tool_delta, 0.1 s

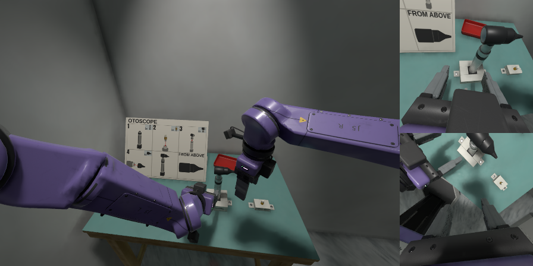R 132 357 280, -1 100 0, 68 0 73, 60. L 20 474 348, 28 61 74, 94 -2 -34, 70. Camera 616, 0 54 84, 100 0 0

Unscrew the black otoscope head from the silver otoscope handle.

R531513506499500569500 L484525527494519505500
